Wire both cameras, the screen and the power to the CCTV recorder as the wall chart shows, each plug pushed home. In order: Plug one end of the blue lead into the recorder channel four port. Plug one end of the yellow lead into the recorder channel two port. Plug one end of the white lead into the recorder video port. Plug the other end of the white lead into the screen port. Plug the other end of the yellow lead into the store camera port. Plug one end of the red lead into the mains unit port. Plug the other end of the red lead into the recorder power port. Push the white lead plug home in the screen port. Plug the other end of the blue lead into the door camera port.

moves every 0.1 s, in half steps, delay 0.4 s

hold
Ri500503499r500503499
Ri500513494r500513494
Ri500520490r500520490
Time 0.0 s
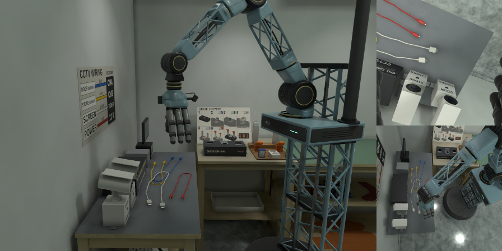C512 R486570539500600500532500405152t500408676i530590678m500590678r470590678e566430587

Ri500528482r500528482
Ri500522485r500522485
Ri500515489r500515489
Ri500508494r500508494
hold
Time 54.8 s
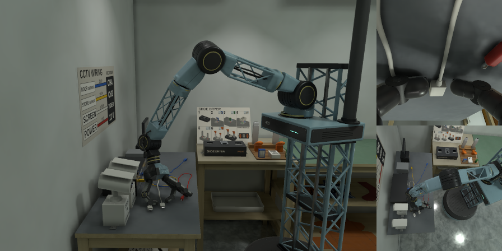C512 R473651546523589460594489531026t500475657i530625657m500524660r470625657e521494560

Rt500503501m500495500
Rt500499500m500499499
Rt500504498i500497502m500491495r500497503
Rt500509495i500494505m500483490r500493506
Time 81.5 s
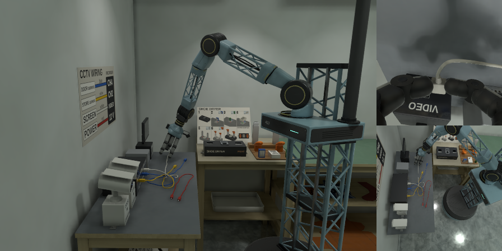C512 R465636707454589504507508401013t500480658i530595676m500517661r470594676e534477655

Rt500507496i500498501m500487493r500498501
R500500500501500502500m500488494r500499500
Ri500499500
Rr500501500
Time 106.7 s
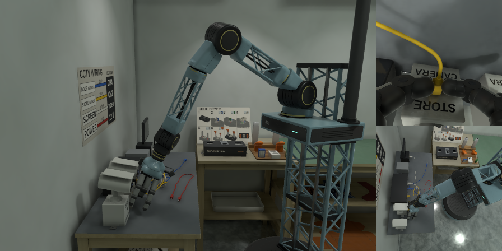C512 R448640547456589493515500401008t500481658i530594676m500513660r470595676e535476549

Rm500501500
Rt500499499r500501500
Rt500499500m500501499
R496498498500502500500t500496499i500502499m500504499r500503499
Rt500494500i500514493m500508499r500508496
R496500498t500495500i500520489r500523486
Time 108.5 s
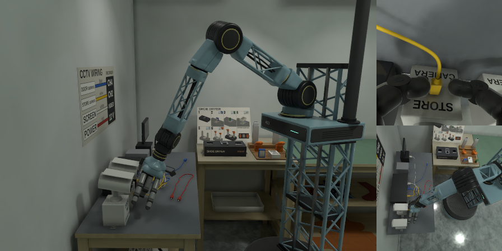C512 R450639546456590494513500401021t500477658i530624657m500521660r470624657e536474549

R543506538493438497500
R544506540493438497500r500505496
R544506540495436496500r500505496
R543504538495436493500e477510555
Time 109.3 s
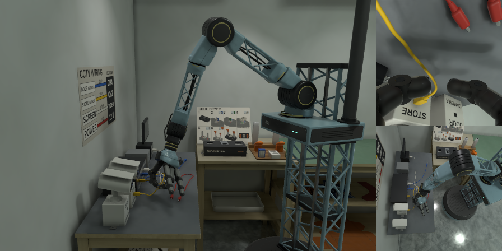C512 R467637556470589466570496428019t500478658i530625657m500520660r470621660e531467572

R528504527498444494500
R520504518498456494500
R511502512499472496500
R503500505
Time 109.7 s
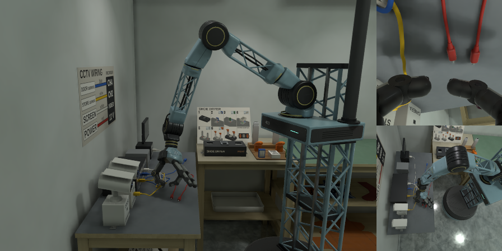C512 R478638565494589455596492472019t500478658i530625657m500520660r470625657e527471578

R500500500500496500500
hold
R500500500
hold
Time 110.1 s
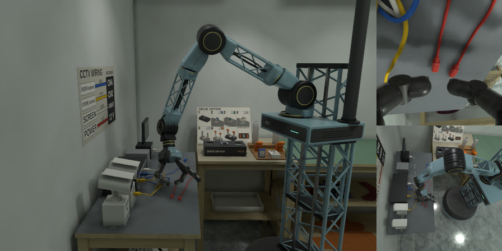C512 R483639569512588455599488503019t500478658i530625657m500520660r470625657e525474578

R502502499
R501506497
R499514496500498500500
R502528492
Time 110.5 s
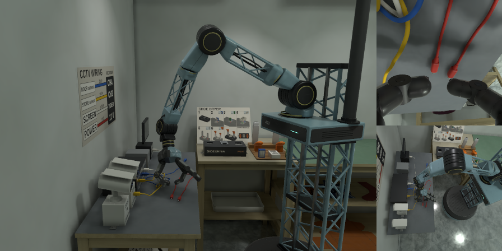C512 R483639569512588455599488505019t500478658i530625657m500520660r470625657e524475578

R502540489500496500500
R502542489
R502536492
R501528494
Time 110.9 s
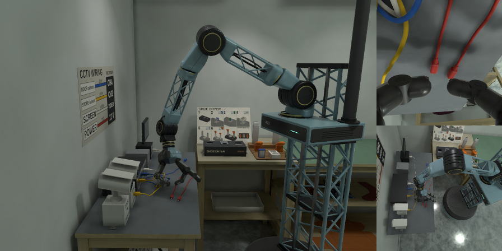C512 R483640569513588455599488505019t500478658i530625657m500520660r470625657e524476578

R499520496
R499512498
R499506498
hold
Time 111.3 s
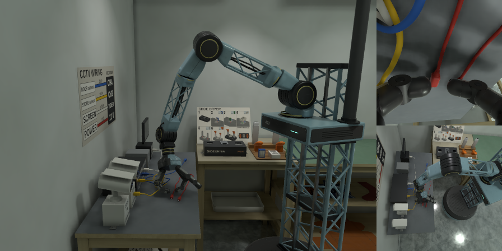C512 R484648566514588455599488507019t500478658i530625657m500520660r470625657e521482577

hold
Rt500500501m500499500
Rt500503501m500496500
Rt500504501m500495500
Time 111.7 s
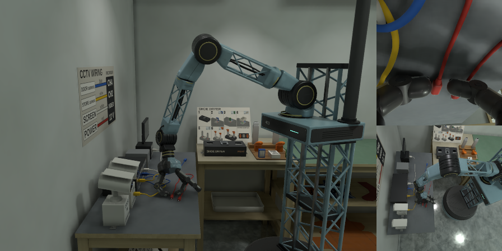C512 R483651566513588455599489507018t500479657i530625657m500520660r470625657e520485577

hold
Rt500503501m500495500
R503502501t500503501m500495500
Rt500501499i500498502m500495497r500499501
Rt500507496i500494505m500487492r500495504
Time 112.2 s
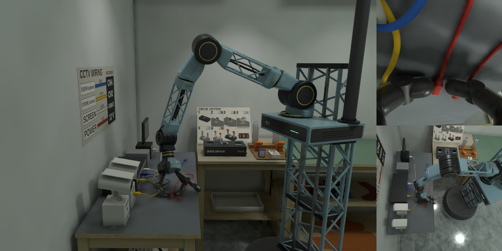C512 R483651566513588455599489507012t500481657i530625657m500516660r470625657e520485577

Rt500512493i500493506m500480487r500493506
Ri500492506r500493506
Ri500492506m500481489r500492506
R501500502i500492506r500492506
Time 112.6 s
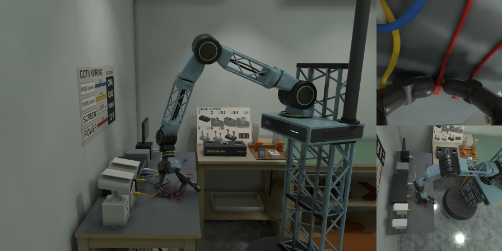C512 R483651566513588455599489507009t500482658i530624657m500514660r470625657e520484577

R501496502i500492505r500492506
R501488502t500513493i500492505m500481489r500492505
R501478502i500492505r500492505
R501472502t500512493i500492505r500493504
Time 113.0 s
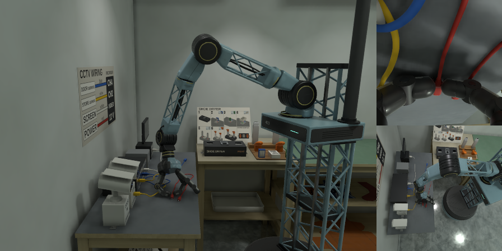C512 R484651566513588455599489507007t500483657i530616664m500513659r470616665e520485577

R499472503t500508496i500492505m500486493r500492504
R499478503t500506497i500492505m500491496r500493504
R501486502i500491504r500494503
R501494502t500506497i500492504r500495502
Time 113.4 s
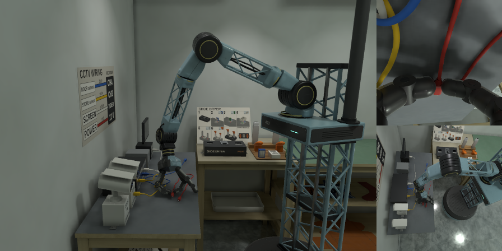C512 R484648566513588455599488507006t500483657i530608669m500513659r470606671e521483576

R500498500r500497501
Ri500498501r500497501
hold
hold
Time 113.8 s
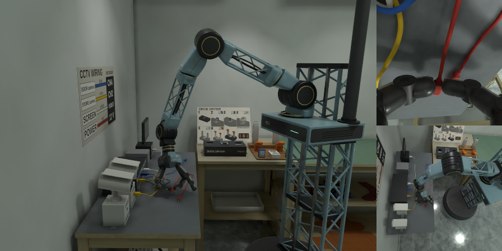C512 R484644566513588455599488507007t500483658i530599674m500513660r470599675e522479576

R501498504500502500500
R499494513501506502500
R498482536501516502500
R496468561501530502500
R492456583499542503500
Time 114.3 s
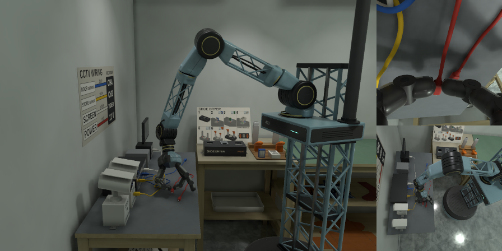C512 R484644566514588455599488507007t500483658i530594676m500513660r470595676e523479576

R493450595499548503500t500507496m500489494
R492446601501552502500t500509495m500487492
R492446601501552502500t500510494m500485491
R492446601501552502500t500511494m500483490
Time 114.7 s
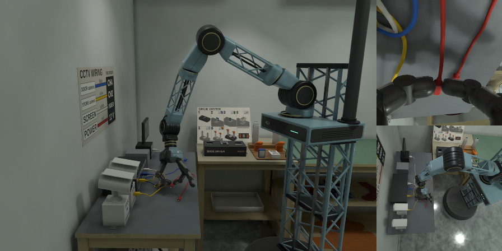C512 R483639576505589454599490491007t500483658i530594676m500513660r470595676e524475581

R492448601502552503500t500512493m500481489
R492448601502550503500t500513493m500480488
R490452599503550501500
R484472601503546501500
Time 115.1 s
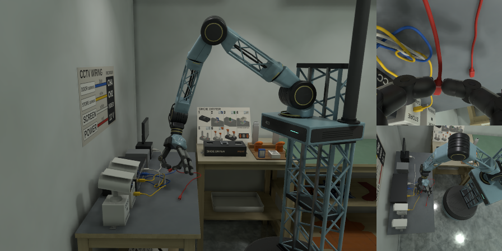C512 R481628596487589456589491455006t500483658i530594676m500513660r470595676e529464592

R482496600503540501500
R476520602503536501500
R472536600503536501500
R470548598504534502500
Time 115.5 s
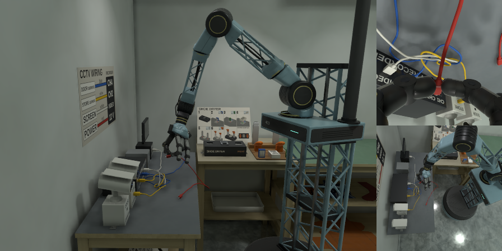C512 R478618618471589465567493426006t500484658i530594676m500513660r470595676e536454600

R470550598504534502500
R469550596504534502500
R469548596504534502500
R469548592503532501500
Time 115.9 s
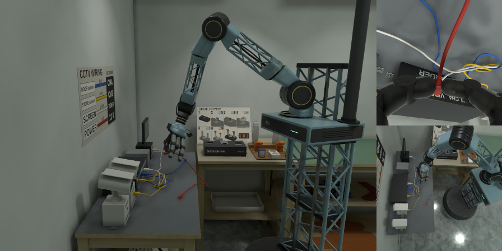C512 R473623639463590476545494411006t500484658i530594676m500513660r470595676e533458608

R466544584503528501500
R463536559503522501500
R462526533502512503500
R472514512501506502500
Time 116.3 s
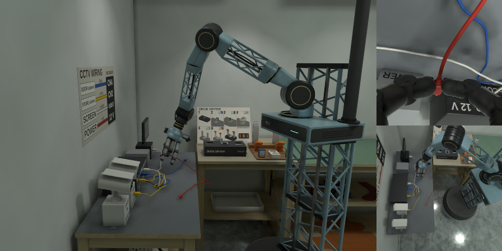C512 R467633660458590487522496402006t500484658i530594676m500513660r470595676e526469616

R486506505
R493500500t500512493m500481489
Rt500508495i500499501m500486492r500498501
R499500498501500502500t500505496i500498501m500491495
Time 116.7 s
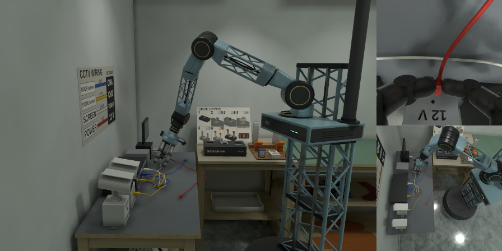C512 R459640671456590493509497400006t500484658i530594676m500513660r470595676e521479622

Ri500499500
Rt500506497r500500499
Ri500501499r500501500
R497500499
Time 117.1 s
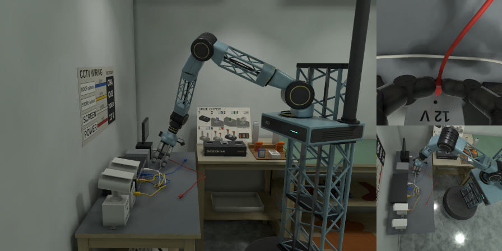C512 R458640671456590494508497400006t500484658i530594677m500513660r470594677e521480622

R492500498
R482498498498500501500
R474498498497500499500
R476498497
R479498498
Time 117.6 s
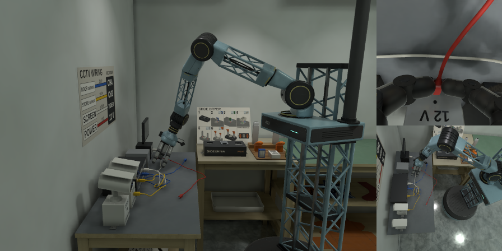C512 R458640671456589494508498400007t500483658i530593676m500513660r470595677e521480622

R484500499
R486500500
R488500501
R490498500t500507496i500501500m500490495r500500499
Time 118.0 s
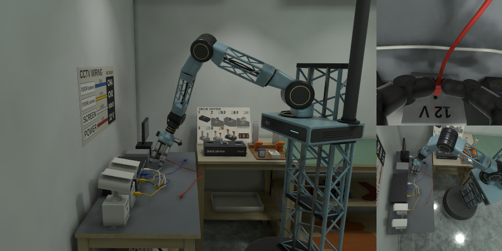C512 R453640671456589493508496400007t500483658i530594676m500513660r470594677e520481622

Rt500508496m500488494
Rt500509495m500486492
Rt500510494m500484491
Rt500512493m500482489
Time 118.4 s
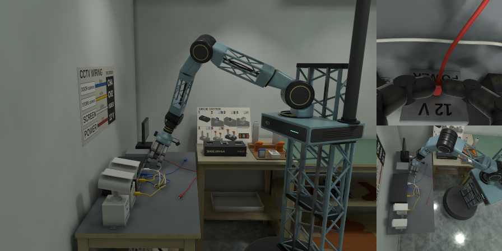C512 R451640671456589493508496400007t500483658i530594676m500513660r470594677e519482621

Rt500514492m500479487
R493500497498500501500t500515491m500477486
R492500498
R489502498500498500500
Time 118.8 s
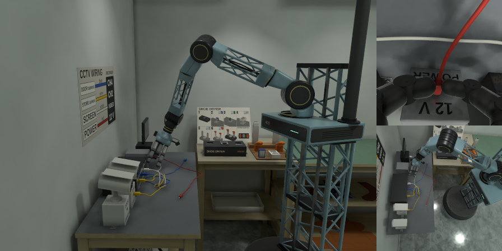C512 R450640671456589493508496400006t500483658i530595676m500513659r470594676e519482621

R486500497
R485500496500496500500
R482500498
R479500498498496501500
